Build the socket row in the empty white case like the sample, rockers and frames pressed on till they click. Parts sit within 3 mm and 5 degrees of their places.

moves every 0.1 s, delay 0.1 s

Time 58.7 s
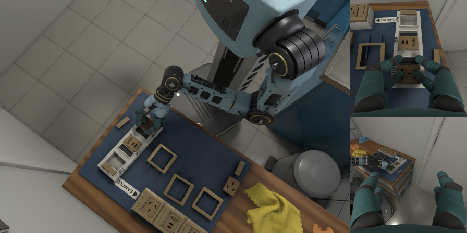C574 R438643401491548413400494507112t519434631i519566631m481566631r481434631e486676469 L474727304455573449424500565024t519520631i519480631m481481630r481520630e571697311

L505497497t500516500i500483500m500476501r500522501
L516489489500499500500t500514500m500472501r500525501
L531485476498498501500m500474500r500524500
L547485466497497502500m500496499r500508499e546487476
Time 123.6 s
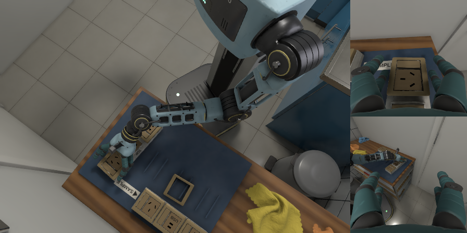C574 R437643400491548413400494507112t519434631i519566631m481566631r481434631e486676469 L444729269447559439424500565098t519557631i519443631m481445633r481556633e549695313

hold
hold
hold
L502491499t500489500i500512500m500511500r500489500
L502484500e500500496
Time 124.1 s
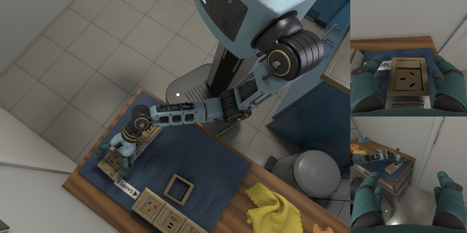C574 R437643400491548413400494507112t519434631i519566631m481566631r481434631e486676469 L444729269447559439424500565098t519557631i519443631m481440631r481560631e549695313

L502484500t500489500i500512500m500511500r500489500
Lt500489500i500511500m500511500r500490500
Lt500489500i500511500m500511500r500489500
Lt500496500i500505500m500511500r500489500
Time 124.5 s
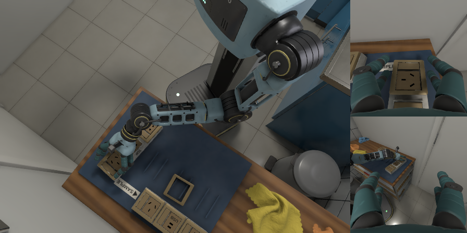C574 R437643400491548413400494507112t519434631i519566631m481566631r481434631e486676469 L444724269447559439424500565068t519542632i519457631m481454631r481547632e549695312

L501499500t500496500i500505500m500509500r500491500
L502499501m500504500r500496500
Lt500499500i500501500m500501500r500500499
L502500501t500492499i500512499m500511499r500489499
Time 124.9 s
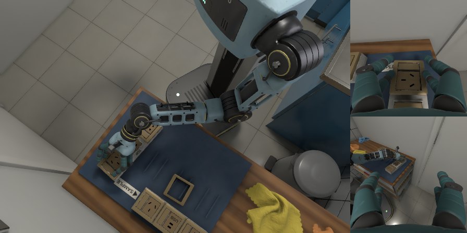C574 R437643400491548413400494507112t519434631i519566631m481566631r481434631e486676469 L444724270447559439424500565057t519537632i519463631m481463632r481538632e549695312

L502500501t500499500i500501500m500501500r500499500
Lt500490498i500515497m500516497r500484497
Lt500503500i500496500m500497500r500503500
L502501500t500503500
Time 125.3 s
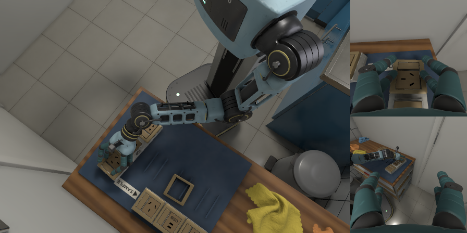C574 R437643400491548413400494507112t519434631i519566631m481566631r481434631e486676469 L444724270447559439424500565043t519531631i519471630m481471631r481529630e550695312

L502504500r500507501
L502508500
L501510500
L501511500
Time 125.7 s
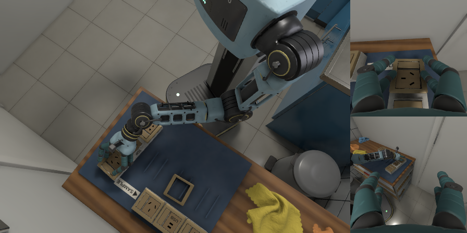C574 R437643400491548413400494507112t519434631i519566631m481566631r481434631e486676469 L445726270447559439424500565054t519535631i519465631m481465631r481535631e550695313

L501511500r500501500
L501513499
L502513499501500499500r500502500
hold
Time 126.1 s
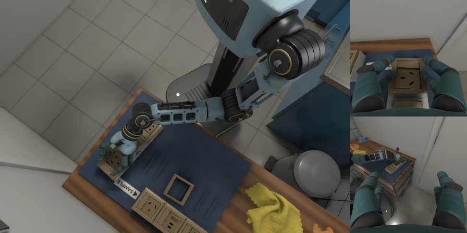C574 R438643401491548413400494507112t519434631i519566631m481566631r481434631e486676469 L444726270447558438424500565054t519535631i519465631m481464631r481534631e549695313

hold
L504502498t500512500i500488500m500487500r500516500
L509492496t500522500i500478500m500474499r500530499
L524486489502498498500m500469498r500534498
L540482483502497499500m500480499r500528497e531505493
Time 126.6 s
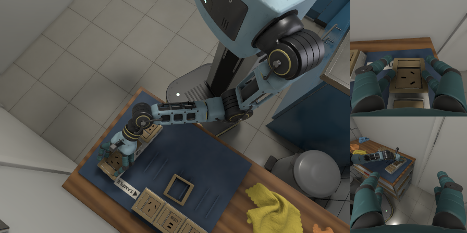C574 R437643400491549413400494507112t519434631i519566631m481566631r481434631e486676469 L446726270447559439424500565083t519550632i519452632m481450631r481550632e552696313

L553485479502495499500m500496500r500505500e541504491
L560490476502495499500m500504501r500494501
L561495475502495498500r500491502
L560497474502494498500
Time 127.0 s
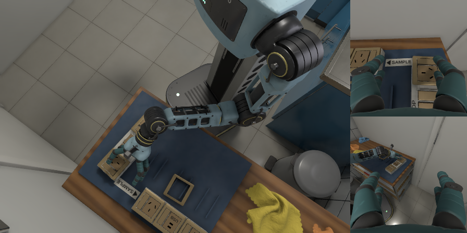C574 R437643400491548413400494507112t519434631i519566631m481566631r481434631e486676469 L463721263451561438421499561098t519557631i519443631m481441631r481562631e566697310

L560499474502494498500
L560500474502494498500e546494495
L561502475502494498500r500499500e547491494
L560504475502494498500
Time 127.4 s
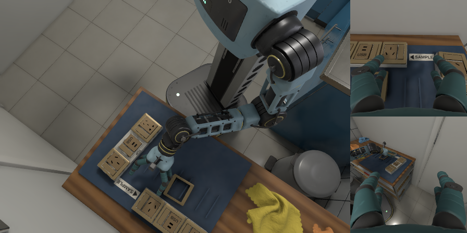C574 R437643400491548413400494507112t519434631i519566631m481566631r481434631e486676469 L483721254456564437417500556098t519557631i519443631m481442631r481558631e582695308

L553506478
L543508482501496499500
L529508488501497499500
L518507492
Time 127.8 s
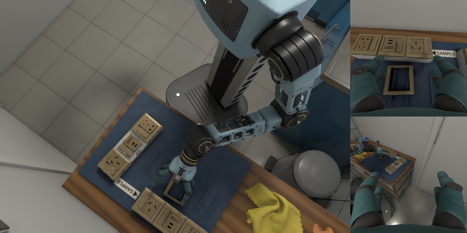C574 R437643400491548413400494507112t519434631i519566631m481566631r481434631e486676469 L499723247460566436415499552098t519557631i519443631m481442631r481557631e594692309

hold
hold
L502501500
hold
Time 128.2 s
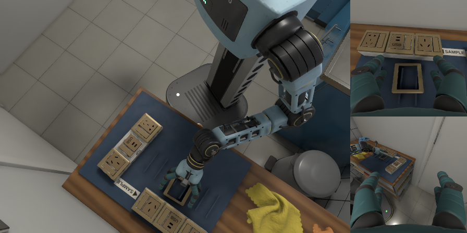C574 R437643400491548413400494507112t519434631i519566631m481566631r481434631e486676469 L502725246462566436414500551098t519557631i519443631m481442631r481557631e595691309

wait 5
L500500501
hold
hold
hold
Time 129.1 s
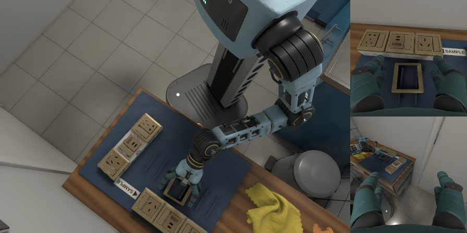C574 R437643400491548413400494507112t519434631i519566631m481566631r481434631e486676469 L502725246462566436414500551098t519557631i519443631m481442631r481557631e595691309

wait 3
L502506499501500500500
L502512498502499500500e500499498
L502519498
L501522499
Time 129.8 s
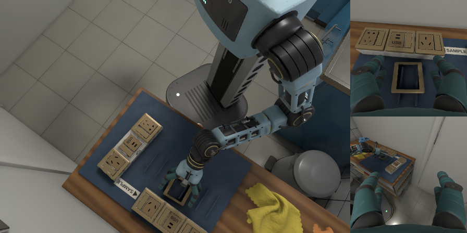C574 R437643400491548413400494507112t519434631i519566631m481566631r481434631e486676469 L503728246462567436414499551098t519557631i519443631m481442631r481557631e594691309

L501521500
L501517500
L501512500
L501508500
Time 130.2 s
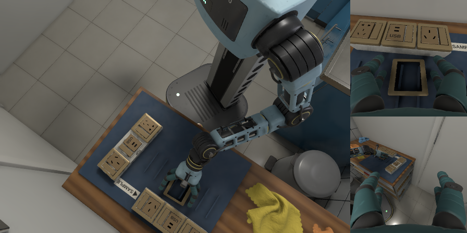C574 R437643400491548413400494507112t519434631i519566631m481566631r481434631e486676469 L503735245462567436414499550098t519557631i519443631m481442631r481557631e593692310

hold
hold
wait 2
Lm500510501r500490501
Lm500515502r500485502
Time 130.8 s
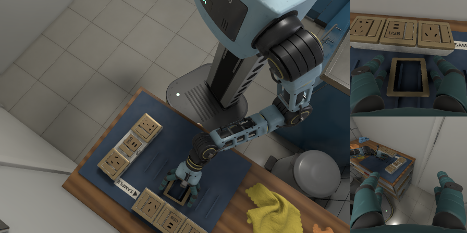C574 R437643400491548413400494507112t519434631i519566631m481566631r481434631e486675469 L503736245462567437414499550098t519557631i519443631m481443631r481557631e593692310

Lm500515502r500485502
Lm500515501r500485501
Lm500515501r500485501
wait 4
L498490503500501500500
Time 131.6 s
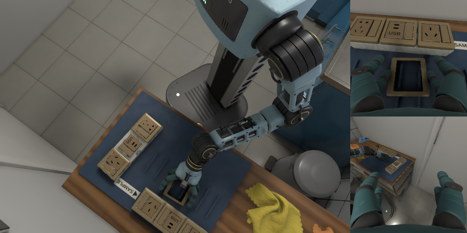C574 R437643400491548413400494507112t519434631i519566631m481566631r481434631e486676469 L503736245462567437414499550098t519557631i519443631m481452633r481548633e593692310

L493480508e499500497
L482471517499502501500e493503499
L472470527499503501500e485507502
L463474534498504502500e477510507
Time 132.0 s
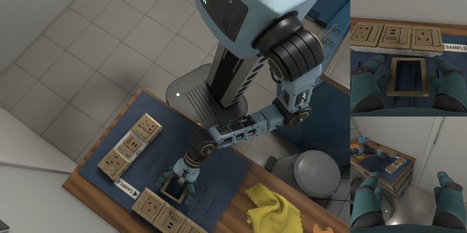C574 R437643400491549413400494508112t519434631i519566631m481566631r481434631e486676469 L498728250461567437415499552098t519557631i519443631m481452633r481548633e591693310

L459479539498505502500e472510510
L456484541498505502500e469510512
L455489541498505502500e467509513
L455493542498506502500e466508513
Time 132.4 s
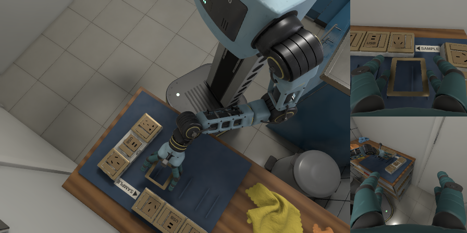C574 R437643400491549413400494508112t519434631i519566631m481566631r481434631e486676469 L483722263456565437418499557098t519557631i519443631m481452633r481548633e581696314

L455495542497506502500e467506513
L455498542498506502500e467504514
L456500541498505502500e467502514
L462504536498505502500
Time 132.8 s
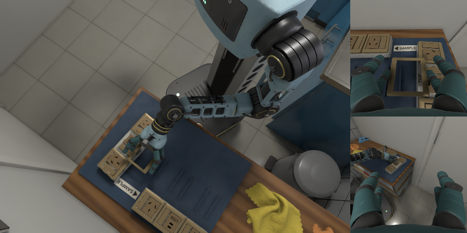C574 R437643400491549413400494508112t519434631i519566631m481566631r481434631e486676469 L467721277452562438421500562098t519557631i519443631m481452633r481548633e570698319

L469506530499504502500
L480507520
L488506512500502501500
L496504505
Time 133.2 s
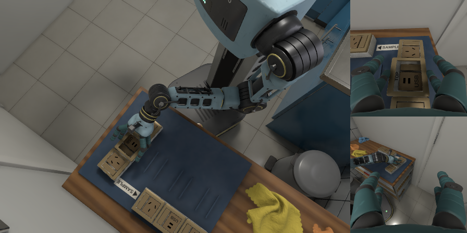C574 R437643400491548413400494508112t519434631i519566631m481566631r481434631e486676469 L458724286449560439423499564098t519557631i519443631m481452633r481548633e563698322

L499502502
hold
hold
hold
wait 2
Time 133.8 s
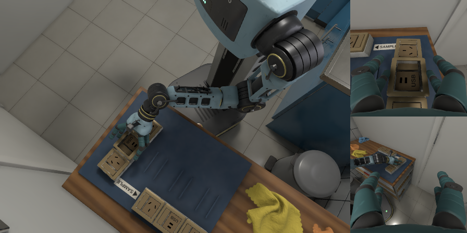C574 R437643400491548413400494507112t519434631i519566631m481566631r481434631e486676469 L458724286448560439424499565098t519557631i519443631m481452633r481548633e563698322

L501502499500501500500
L501505499
L502508499
L502509499
L502509499
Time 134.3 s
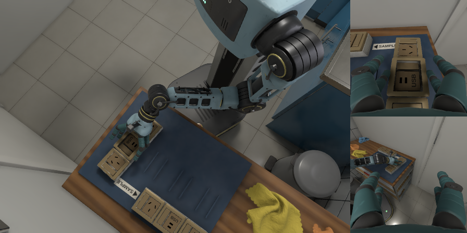C574 R437643400491548413400494507112t519434631i519566631m481566631r481434631e486676469 L458726286448560440424499565098t519557631i519443631m481452633r481548633e563698322

L501507500
L501505500
hold
hold
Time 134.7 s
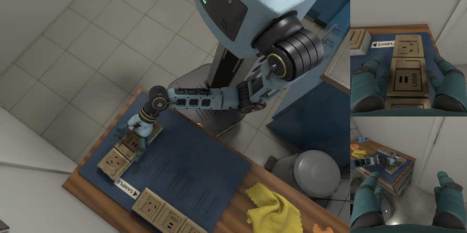C574 R437643400491548413400494507112t519434631i519566631m481566631r481434631e486676469 L458729286448560440424499565098t519557631i519443631m481451633r481548633e563698322

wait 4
Lm500495500r500506500
hold
Lm500495500r500506500
Lm500495500r500507500
Lm500493499r500508499
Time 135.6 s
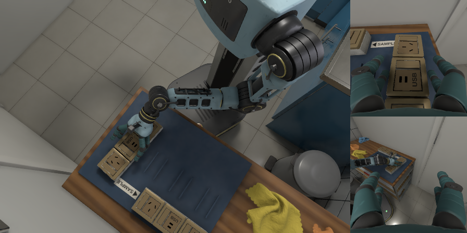C574 R437643400491548413400494508112t519434631i519566631m481566631r481434631e486676469 L458729286448560440424499565098t519557631i519443631m481447633r481553633e563698322

Lm500494499r500506498
hold
hold
Lm500499499
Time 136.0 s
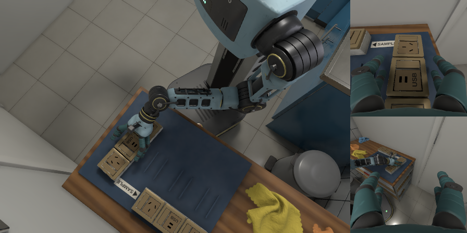C574 R437643400491548413400494507112t519434631i519566631m481566631r481434631e486676469 L458729286448560440424499565098t519557631i519443631m481440632r481560631e563698322

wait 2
L501492499t500488500i500512500m500510500r500489500
L501485500m500512500
L501485500t500488500i500512500m500511500r500489500
Lt500488500i500511500m500511500r500489500
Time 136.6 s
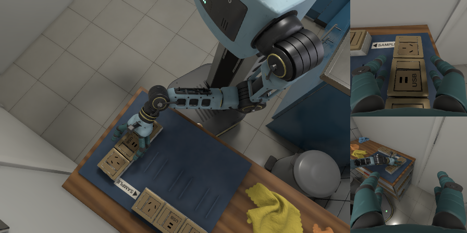C574 R437643400491548413400494507112t519434631i519566631m481566631r481434631e486676469 L458726286448560440424499565078t519547631i519452631m481449631r481551631e563698322

L502496500t500490500i500511500m500511500r500489500
Lt500495500i500505500m500511500r500489500
L502499501t500497500i500505500m500504500r500496500
Lm500504500r500496500e501500497
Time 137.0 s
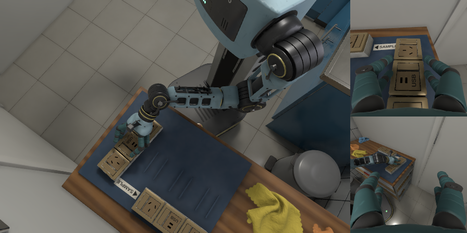C574 R437643400491548413400494507112t519434631i519566631m481566631r481434631e486676469 L458724286448560440424499565059t519537631i519462631m481460631r481540631e563698322

L502500501t500497500i500504500m500504500r500496500
Lt500489498i500517497m500517497r500483497
L502500500t500496499i500506499m500505499r500495499
Lt500503500i500497500m500499500r500501500
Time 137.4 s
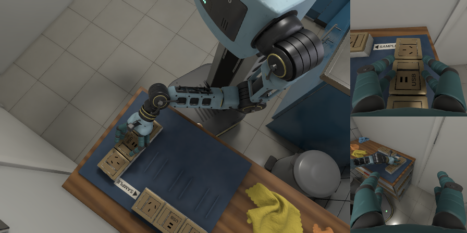C574 R437643400491548413400494507112t519434631i519566631m481566631r481434631e486676469 L458724286448560440424499565043t519530630i519471630m481469631r481531631e563698322

L502500501499500500500i500492501
hold
L502504501
L502507500
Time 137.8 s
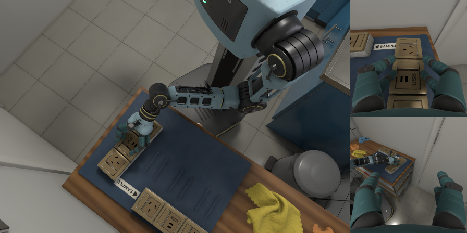C574 R437643400491548413400494507112t519434631i519566631m481566631r481434631e486676469 L459725287448560439424500565054t519535631i519465631m481465631r481535631e564698322

L502510500
L501511499
L502512499
L501513499501500499500m500499500
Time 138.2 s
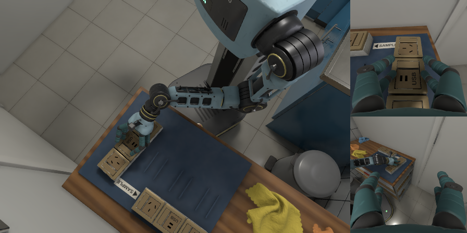C574 R438643400491548413400494507112t519434631i519566631m481566631r481434631e486675469 L459726287447559439424500565054t519536631i519465631m481465631r481535631e564698322

L501513499
hold
Lr500502501
L502512499m500500501
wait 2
L501502499t500512500i500488500m500487501r500516500
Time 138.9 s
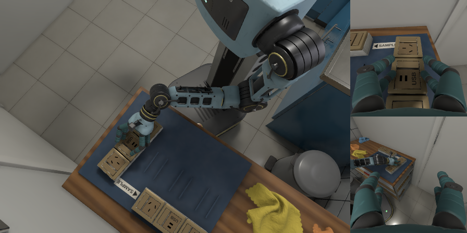C574 R438643401491548413400494507112t519434631i519566631m481566631r481434631e486676469 L459726287447559439424500566054t519536631i519465631m481464631r481535631e564698322

L501490500t500520500i500480500m500475500r500527499
L498472502501503499500m500471499r500531498e497500497
L494454505500506500500m500477498r500518499e494499495
L489446511499511501500t500503500m500495499r500502500e491499492
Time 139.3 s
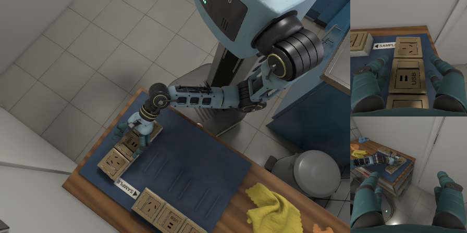C574 R437643400491549413400494507112t519434631i519566631m481566631r481434631e486676469 L458722287447560440425500567090t519554631i519448631m481443631r481559631e563698321

L484447516499515502500m500504500r500495501e487498491
L479453520499518502500e484498489
L475459522499519502500i500499500m500504500
L475468522499517502500r500498500
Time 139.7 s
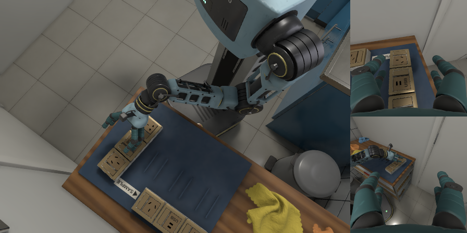C574 R437643400491548413400494508112t519434631i519566631m481566631r481434631e486676469 L452705293437559450438500578094t519556631i519445631m481443631r481557631e558697318

L477477520499514502500
L483486516499510501500
L489493511
L494497506
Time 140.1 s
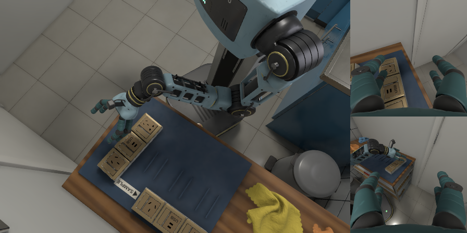C574 R437643400491548413400494508112t519434631i519566631m481566631r481434631e486676469 L444697300429558459450500587095t519556631i519445631m481444631r481555631e553696317

L498499502
hold
hold
hold
